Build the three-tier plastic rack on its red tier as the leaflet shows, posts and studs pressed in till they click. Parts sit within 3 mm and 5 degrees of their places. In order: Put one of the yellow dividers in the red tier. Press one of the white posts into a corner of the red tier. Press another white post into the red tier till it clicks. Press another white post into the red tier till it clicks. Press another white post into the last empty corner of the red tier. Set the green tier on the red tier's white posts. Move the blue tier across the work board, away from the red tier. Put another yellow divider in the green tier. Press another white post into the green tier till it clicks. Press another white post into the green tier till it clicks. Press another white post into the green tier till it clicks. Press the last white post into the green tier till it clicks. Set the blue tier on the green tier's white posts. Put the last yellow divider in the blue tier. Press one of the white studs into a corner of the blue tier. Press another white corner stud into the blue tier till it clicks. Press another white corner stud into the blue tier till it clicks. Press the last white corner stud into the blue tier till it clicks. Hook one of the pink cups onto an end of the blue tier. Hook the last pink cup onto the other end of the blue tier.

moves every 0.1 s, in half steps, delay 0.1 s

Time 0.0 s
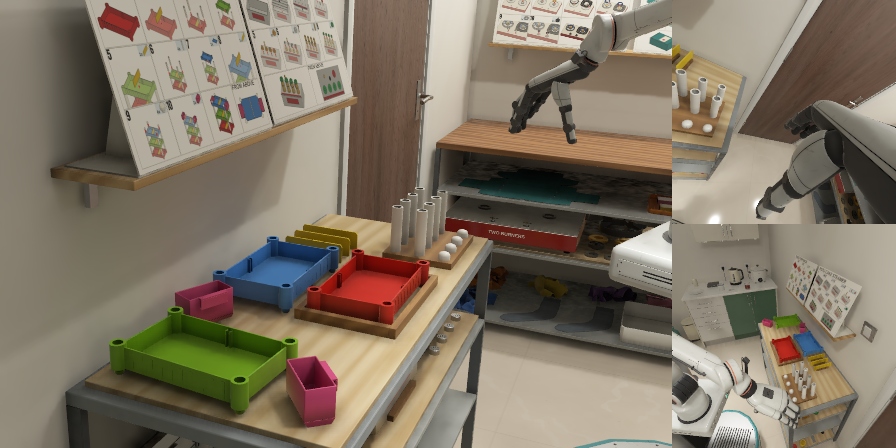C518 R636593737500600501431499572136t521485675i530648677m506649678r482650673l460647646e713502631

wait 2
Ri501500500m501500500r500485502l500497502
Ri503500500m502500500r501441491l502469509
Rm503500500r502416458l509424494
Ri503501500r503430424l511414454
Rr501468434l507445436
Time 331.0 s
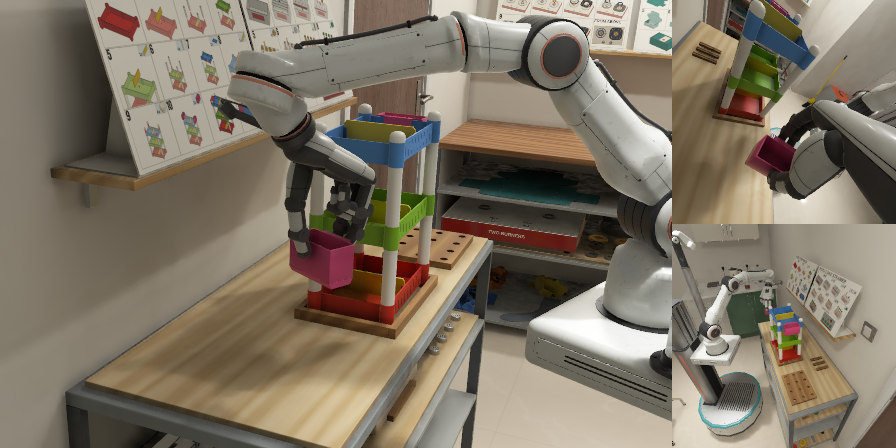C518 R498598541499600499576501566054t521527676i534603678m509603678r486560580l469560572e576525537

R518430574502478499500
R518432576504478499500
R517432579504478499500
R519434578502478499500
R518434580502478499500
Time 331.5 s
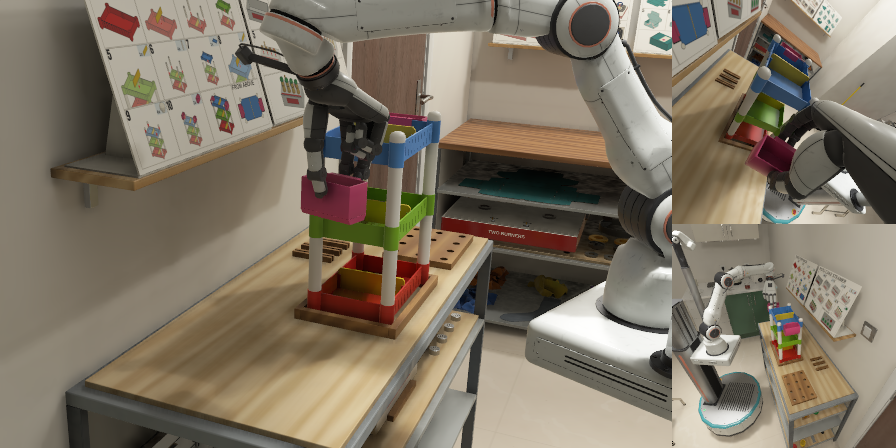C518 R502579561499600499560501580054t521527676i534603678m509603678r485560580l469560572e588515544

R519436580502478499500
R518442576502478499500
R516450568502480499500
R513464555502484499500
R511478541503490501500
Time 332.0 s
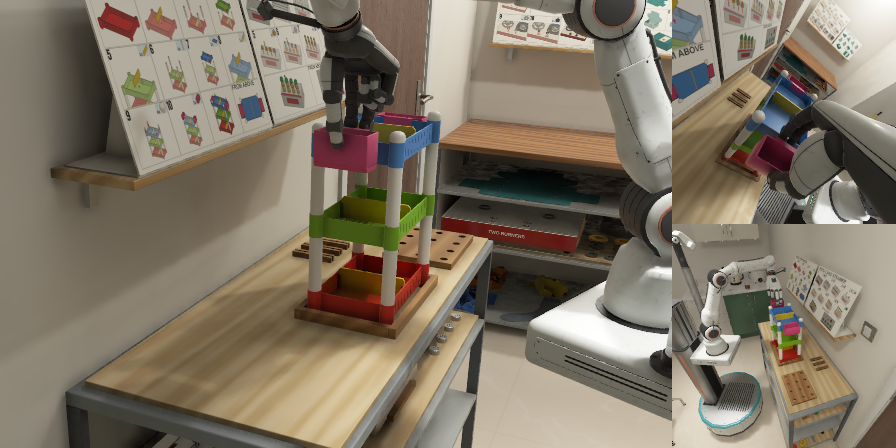C518 R507564581500600499543501590054t521527676i534603678m509603678r485560580l469560572e599508550

R508492525503494501500
R506506511
R503510501
R502506499
hold
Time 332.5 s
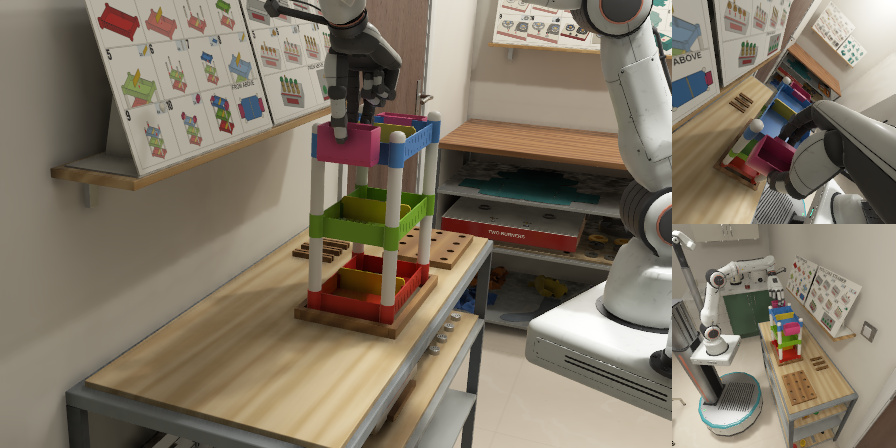C518 R508564586500600500539500592054t521527676i534603678m509603678r485560580l469560572e603507551

hold
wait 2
R508498512502500499500
R511498522
R509500516
R506502506
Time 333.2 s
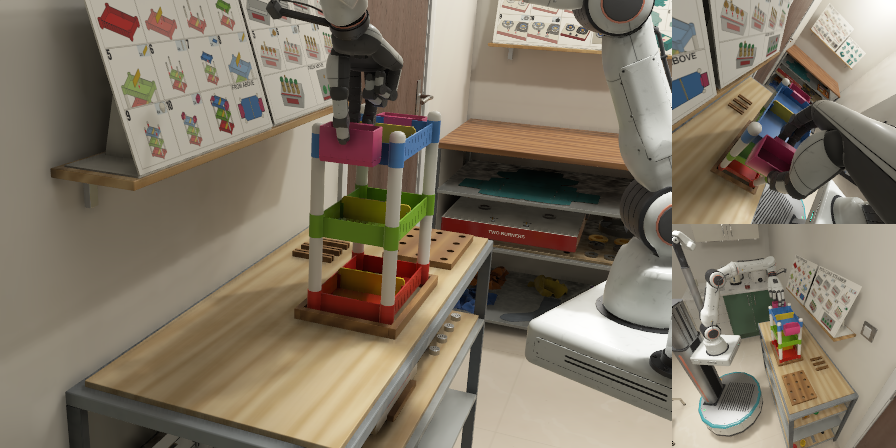C518 R509565588500600501539499592054t521527676i534603678m509603678r485560580l469560572e603507552

R503506501
R502508499
R504510499
R504512501503500501500
R503514501
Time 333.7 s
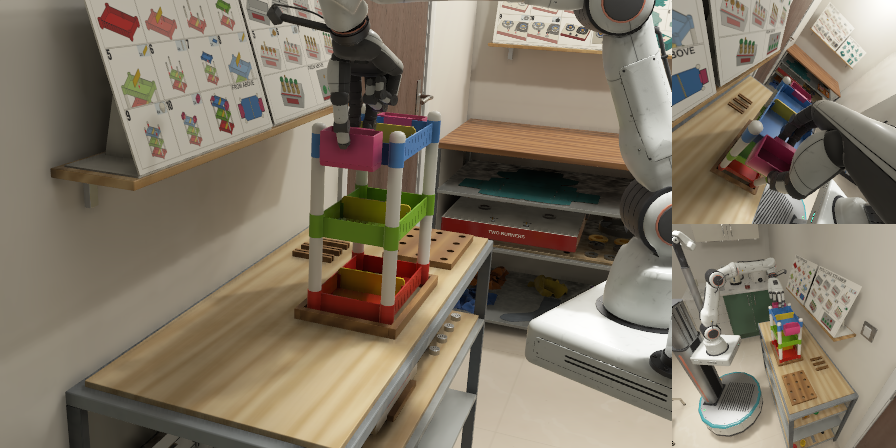C518 R509567588500600501539499592054t521527676i534603678m509603678r485560580l469560572e604507552

R503514501
R504514501
R504512501
R502506499
hold
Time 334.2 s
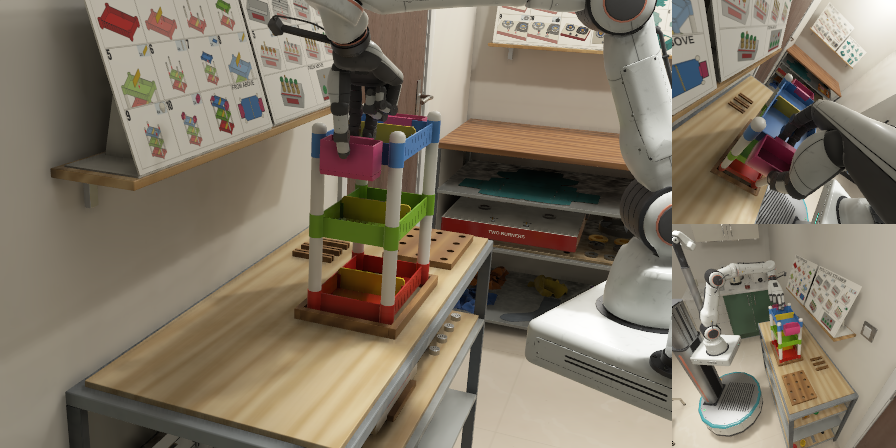C518 R509571589500600502539498592054t521527676i534603678m509603678r485560580l469560572e604506552

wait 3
Rt500505499i499497499m500497499
R503496501t500499500i500499500m500499500
Ri500501500m500501500
R504492501t500499500i500502500m500502500
R504482501t500499500i500503500m500503500
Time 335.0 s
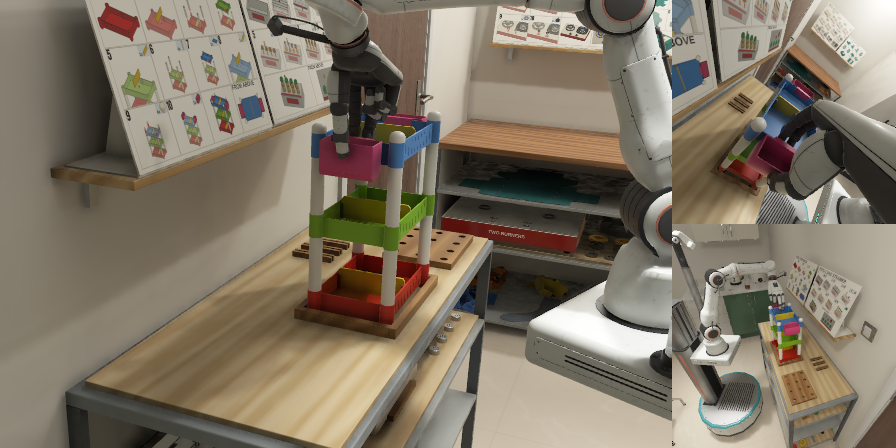C518 R509571589500600502539498592057t521525676i534604678m509604678r485560580l469560572e604506552

R506466498t500497500i500503500m500503500
R517442494t500492500i500509500m500509500r500500504l501497503
R534422487t500489500i500512500m500513500r500498505l500498504
R556418478t500492500r501496507l501497508
R570428471i500505500r500498508l500500505
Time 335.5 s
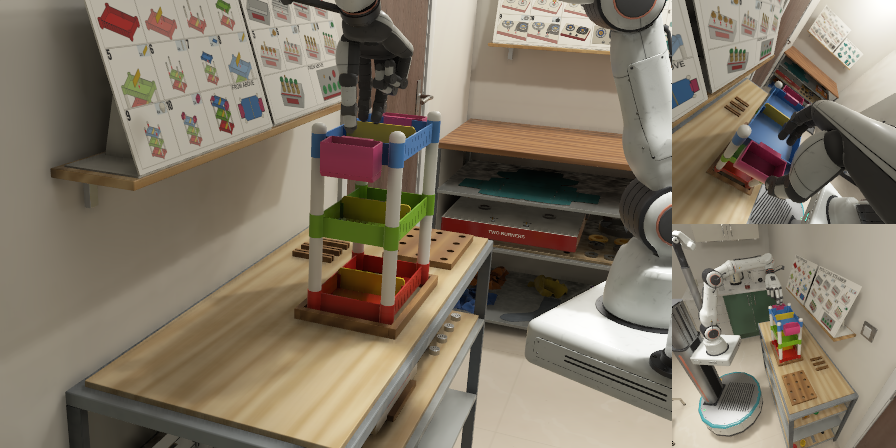C518 R514557586499600502539498592078t521516676i534615678m509616678r486558584l469557576e607505551

R569440472m500501500l501499503
R560450477i500501500r500501505l501500502
R543464482r500500503l501500502
R528478489r500500503l500500502
R514492498l500500502
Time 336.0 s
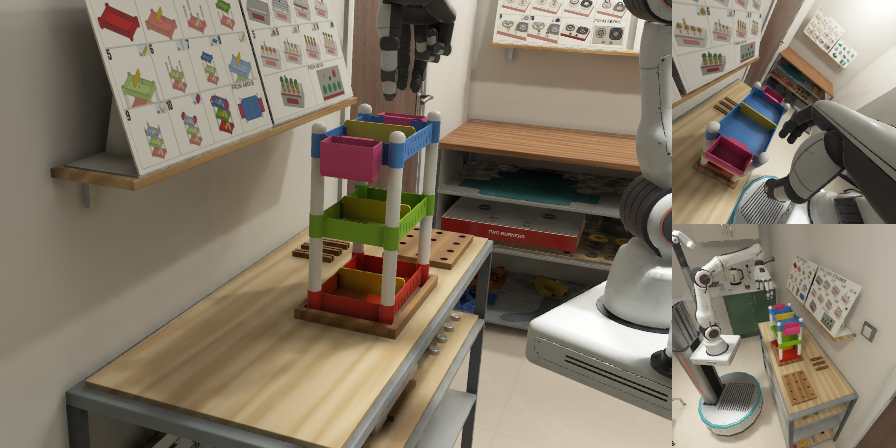C518 R529543580499600502539499592083t521514676i534618678m509619678r486557593l470556582e621501550

R506498500
Rl501499502
hold
hold
hold
hold
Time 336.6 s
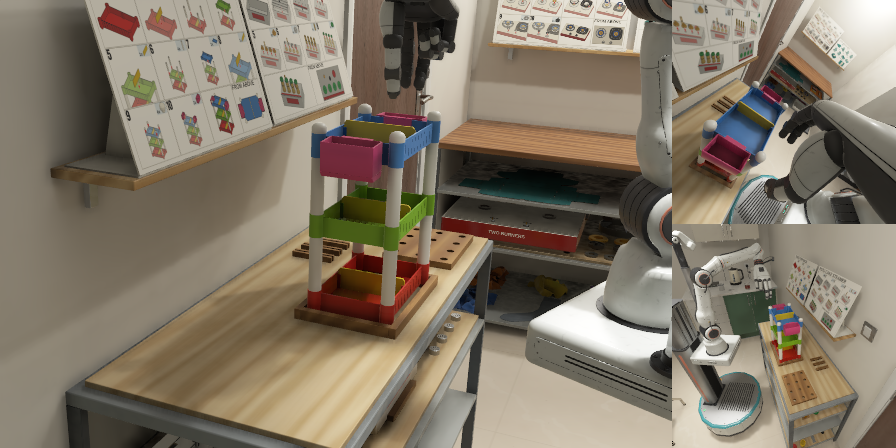C518 R529543579500600502539498592083t521514676i534618678m509619678r486557594l470555584e622501550

R505500503
hold
hold
hold
hold
hold
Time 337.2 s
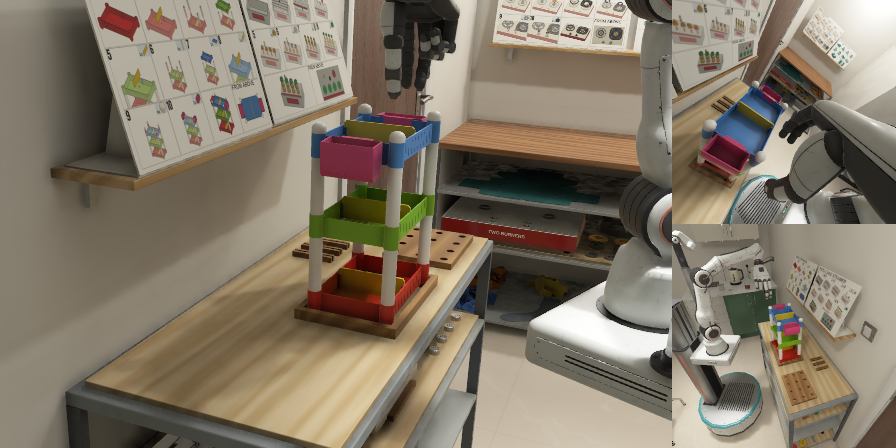C518 R530543579500600502539498592083t521514676i534618678m509619678r486557594l470555584e622501550

hold
hold
hold
hold
hold
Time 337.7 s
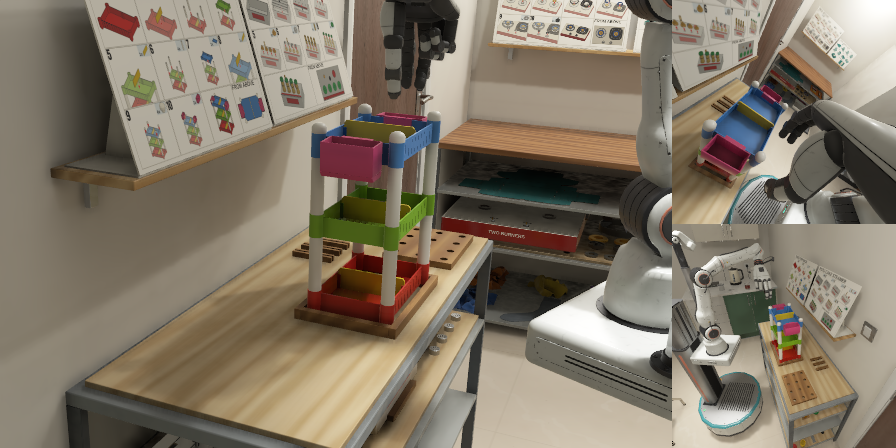C518 R530543579500600502539498592083t521514676i534618678m509619678r486557594l470555584e622501550

done
